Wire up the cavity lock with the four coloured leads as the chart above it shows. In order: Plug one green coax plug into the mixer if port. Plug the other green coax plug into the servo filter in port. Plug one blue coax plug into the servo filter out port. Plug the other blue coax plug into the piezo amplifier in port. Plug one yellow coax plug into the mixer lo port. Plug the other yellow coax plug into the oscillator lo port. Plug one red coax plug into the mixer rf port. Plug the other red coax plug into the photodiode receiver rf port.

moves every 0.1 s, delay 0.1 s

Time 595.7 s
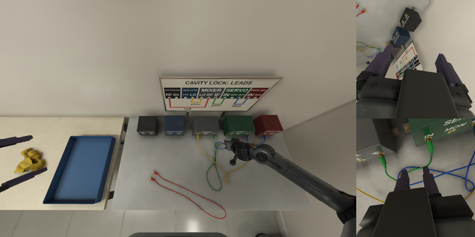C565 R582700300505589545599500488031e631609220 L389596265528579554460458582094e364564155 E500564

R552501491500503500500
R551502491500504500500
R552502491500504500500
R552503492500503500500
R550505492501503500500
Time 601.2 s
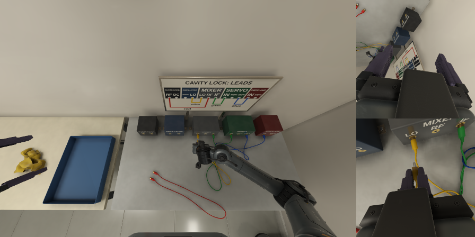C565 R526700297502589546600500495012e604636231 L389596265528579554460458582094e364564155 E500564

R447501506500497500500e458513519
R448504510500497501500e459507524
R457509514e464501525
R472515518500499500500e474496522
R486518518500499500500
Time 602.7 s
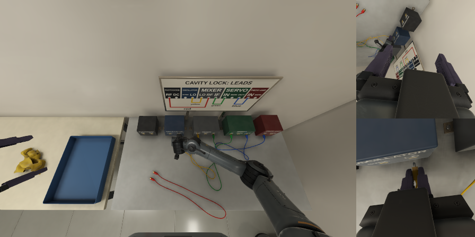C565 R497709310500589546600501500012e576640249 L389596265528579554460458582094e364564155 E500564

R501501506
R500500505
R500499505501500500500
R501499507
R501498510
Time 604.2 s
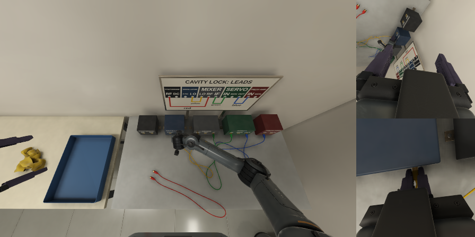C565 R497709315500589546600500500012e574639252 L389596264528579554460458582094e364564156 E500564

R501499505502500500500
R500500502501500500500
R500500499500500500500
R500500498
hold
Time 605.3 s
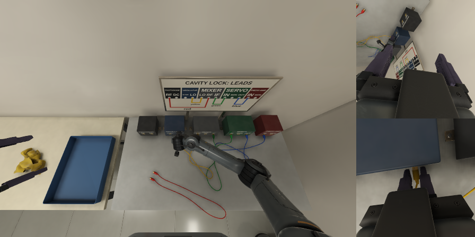C565 R497710314500589546600500500028e574639250 L389596265528579554460458582094e364564155 E500564

hold
R499496497
R499487492
R496480484500496500500
R490478474500489500500
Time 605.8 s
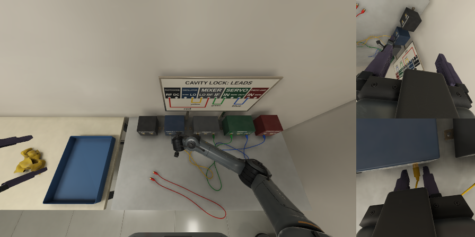C565 R497707313500589546600500500031e575640250 L389596265528579554460458582094e364564155 E500564

R484482467500484500500
R480489464500483500500
R478496463500482500500e502499500
R477500463500482500500e501497504
R477501463500482500500e498497504
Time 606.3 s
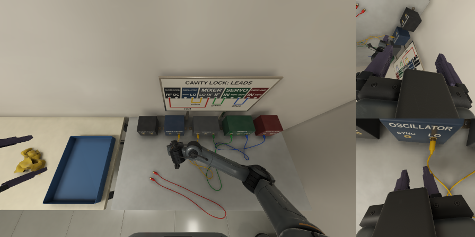C565 R488699295487589544596500529031e578641246 L389596265528579554460458582094e364564155 E500564

R476502462499482500500e496498504
R475502462499482500500
R476502462500482500500
R477501462500481500500
R477501462499481500500
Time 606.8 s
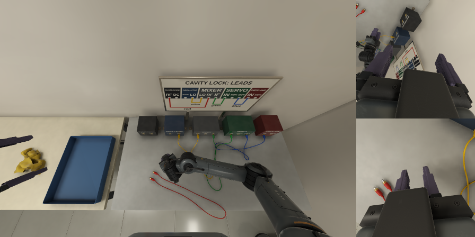C565 R475700273473589537580500560031e576640248 L389596265528579554460458582094e364564155 E500564

R476502461499482500500e486499506
R477504461500482500500
R479508464500482500500
R480514465499483500500
R484517472500487500500
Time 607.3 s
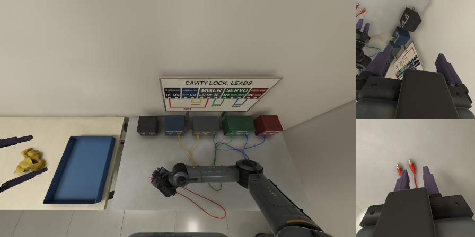C565 R462702252462589525554500584031e568640252 L389596265528579554460458582094e364564155 E500564

R490517482500492500500
R495513491500496500500
R498506497
R500501500
Re499498503
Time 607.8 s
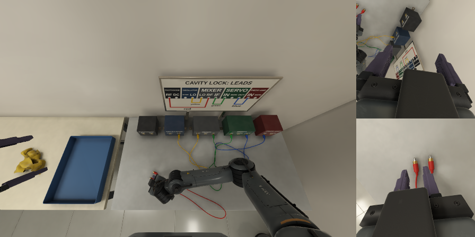C565 R457709243459589519542499591031e563639253 L389596265528579554460458582094e364564155 E500564

hold
hold
hold
R497507500
R494515501499500500500
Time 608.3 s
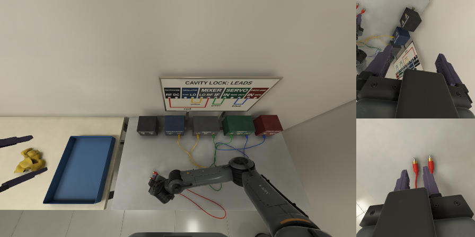C565 R457709243459589519542500591031e563639254 L389596265528579554460458582094e364564155 E500564

R493517502
R495516502500501500500
R497514502
R498512501
R499507501
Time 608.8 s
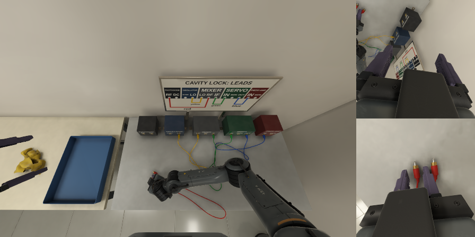C565 R454718244459589519543500590031e559640253 L389596265528579554460458582094e364564155 E500564

hold
hold
R499500500500500500468
hold
hold
R500500500
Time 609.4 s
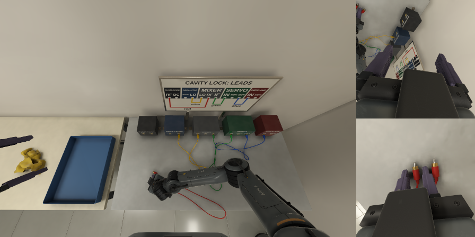C565 R453719244459589519543500590022e558640253 L389596265528579554460458582094e364564155 E500564

hold
hold
R501494501
R503484502500501500500e506498504
R510475507500505500500e514498503
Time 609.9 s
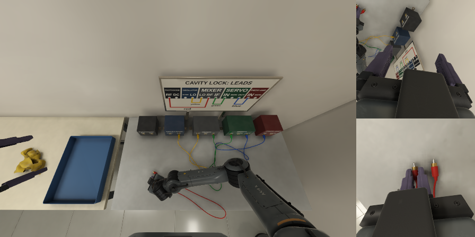C565 R454717245459589519543500590012e559640253 L389596265528579554460458582094e364564155 E500564

R520467513500510500500e524500497
R531471519500513500500e532500494
R540482525500515500500e538497495
R545492528500516500500e540494495
R547497528500516500500e539491495
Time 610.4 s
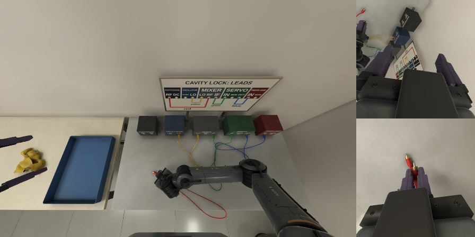C565 R470704254464589527562501579012e573639252 L389596265528579554460458582094e364564155 E500564

R547498528500516500500e538489495
R546498529500516500500e536488493
R546499529500515499500e534488491
R546499528500515499500e532488490
R547498529500516500500e530488489
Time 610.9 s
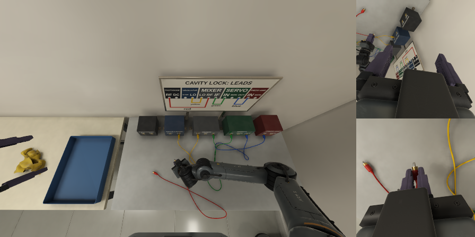C565 R496703270474589537582501557012e594633248 L389596265528579554460458582094e364564155 E500564

R547498528500516500500e528488489
R547498528500516500500e525488489
R547498528500516500500e523488489
R547499528500515499500e520488490
R547499528500515499500e518488491
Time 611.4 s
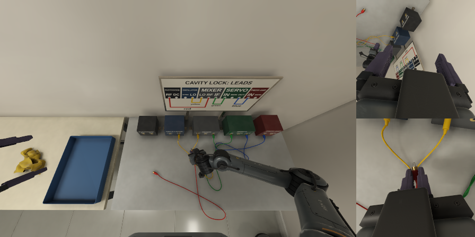C565 R522701286486589543596501529012e609626242 L389596265528579554460458582094e364564155 E500564

R545501529500516500500e514489493
R543505530500516500500e509492496
R533510530500513500500e503497501
R520516527500508500500
R509517522500504499500
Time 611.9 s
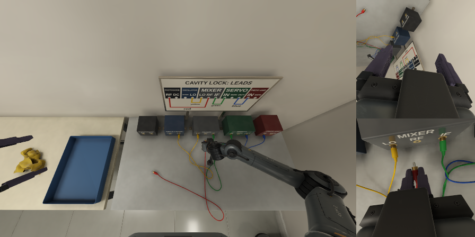C565 R544705302498590544600501502012e616621239 L389596265528579554460458582094e364564155 E500564

R503514516
R500509509501501500500
R500504503
R500501500
hold
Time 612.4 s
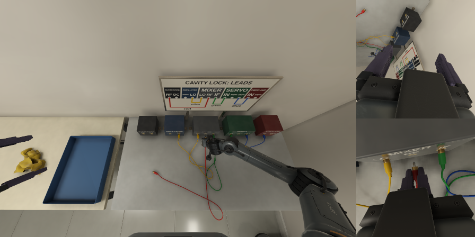C565 R545710308500589545600500500012e612623241 L389596265528579554460458582094e364564155 E500564

hold
R500499502
R500498505
R500498507500499500500
R500499506
R500499505
R500500505
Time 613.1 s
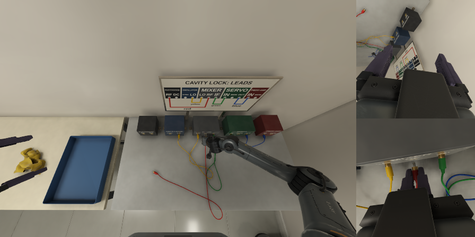C565 R545710311500589545600500500012e612623242 L389596265528579554460458582094e364564155 E500564

R500499506
R500498507501501501500
R500497510502501501500
R500496513
R500495515503501500500
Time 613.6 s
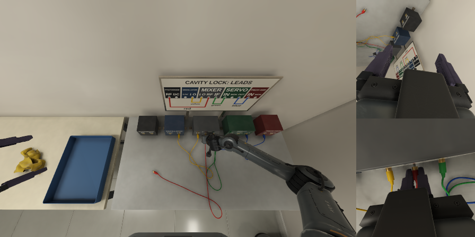C565 R545709313500589545600501500012e611623243 L389596264528579554460458582094e364564156 E500564

R501495518
R501494519504501501500
R501494518
R501493519
R501494518
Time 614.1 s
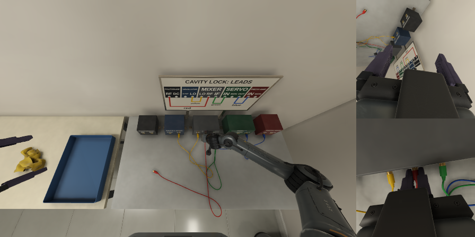C565 R545709315499589545600501500012e610623244 L389596264528579554460458582094e364564156 E500564

R501494515504501500500
R501496511503501500500e501496503
R500497507502500500500
R500498504
R500499500501499500500
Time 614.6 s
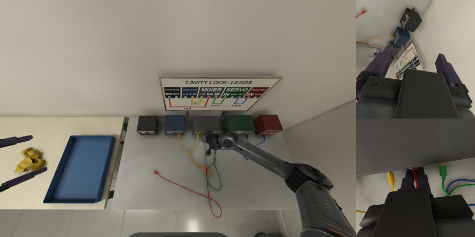C565 R545710315500590544600501500012e610623244 L389596264528579554460458582094e364564156 E500564

R500500497500499500500
R499500496
hold
hold
R500500499500500500500
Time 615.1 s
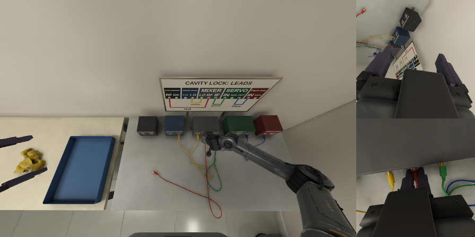C564 R545710314500589545600500500012e611623244 L389596265528579554460458582094e364564155 E500564

hold
hold
hold
R500500500
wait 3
R500500500500500500519
hold
hold
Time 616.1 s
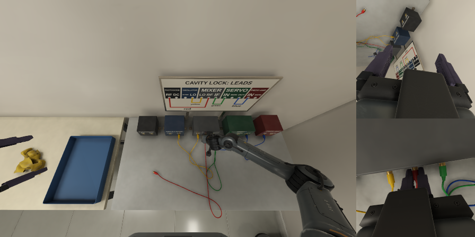C565 R545710314500589545600501500012e611623244 L389596265528579554460458582094e364564155 E500564

hold
hold
hold
R500498499 L500498500
R500492494499500500500 L500492500
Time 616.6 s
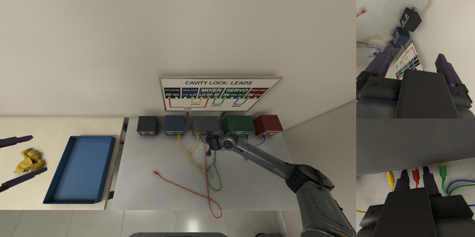C565 R545710314499589545600501500031e611623244 L389596265528579554460458582094e364564155 E500564

R500485488 L500484500
R500477482 L500474500
R500471477 L500467500e498484505
R500471471 L500466500e502477504
R500474467 L500469500e504477501
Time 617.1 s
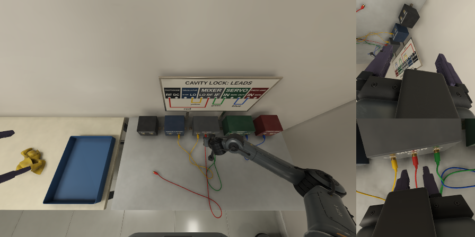C565 R545698305499589545600501500031e615621240 L389583264528579554460458582094e363560158 E500564

R501478467 L500476500e507478498
R501483471 L501484501
R500488478 L501493500
R500492485 L500498500
R500496492
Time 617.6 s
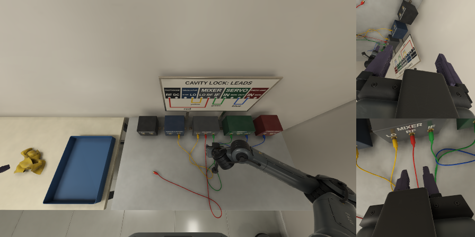C565 R545688290499590545600501500031e620618235 L389573264528579554460458582094e365551158 E500564

hold
hold
hold
B500501500
B500509500
B500522500
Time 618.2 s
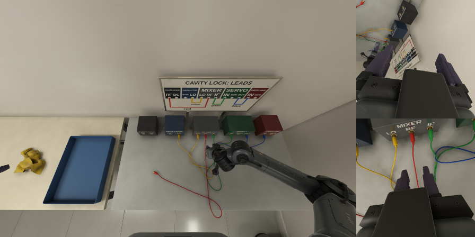C565 R546687288500590544600501500031e620618235 L389573264528579554460458582094e366551158 E500564

B501537500
B501548500
B501555500
B502558500
B502556500
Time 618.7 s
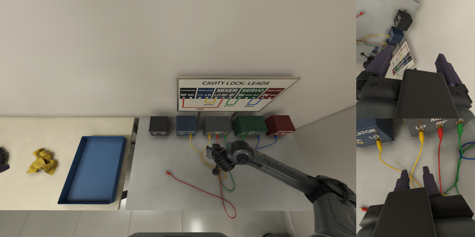C565 R545687288499590544600501500031e623618235 L389573264528579554460458582094e369551157 E500564

B501550500
B501541500
B500529500
B500514500
hold
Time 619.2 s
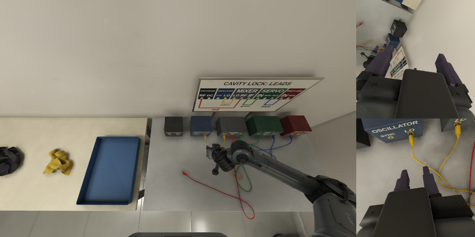C564 R545687288499590544600501500031e621619235 L389573265528579554460458582094e366551158 E500564

hold
hold
hold
hold
hold
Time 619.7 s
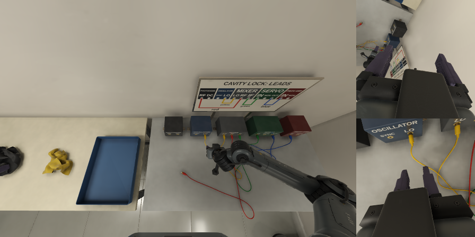C565 R545687288499590544600501500031e620618235 L389573265528579554460458582094e365551158 E500564

R495502496500497500500 L501509502498502502500
R490504491500493500500 L503519504496505504500
R486506486500488500500 L504529506494509506500
R483507483500485500500 L505535507493511508500
R481507482500484500500 L505538508492512510500
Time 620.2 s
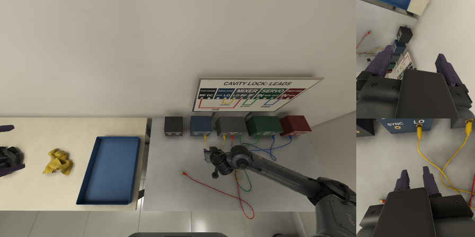C565 R541690284494590544599500514031e621618233 L390583267527585546472462588094e363549162 E500564

R480507482500483500500 L504538508492512511500
R480507482500482500500 L504538508493512511500e492485531
R480507481500483500500 L504538509494512511500e493486532
R480507480500483501500 L503538509495512511500e491495537
R479508480500482501500 L503538509495513512500e491496539
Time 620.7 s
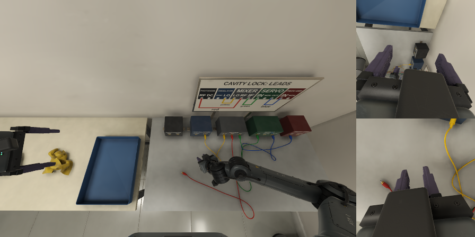C565 R529694273480590539590500544031e622618231 L393605271517594528501471596094e358541179 E500564

R481508480500483500500 L504538509496513513500e493497541
R481508481500483500500 L503536509497512512500e492507542
R483507484500485500500 L502531508498510510500e493514538
R486506487500488500500 L502527507499508509500e497508532
R488507487500489500500 L501525507499508509500e502496530
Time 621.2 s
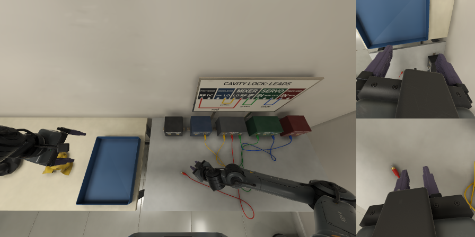C565 R519698263469590532572500570031e620620232 L394624276501598520527481594094e353544201 E500564

R488508486500488500500 L502526507499509509500e507485531
R487509486500487500500 L502527508499509510500e510483536
R486511486500487500500 L502529508500509511500e512486540
R487513486500486500500 L503533509501511511500e515488545
R487515486499487500500 L503535510501512511500
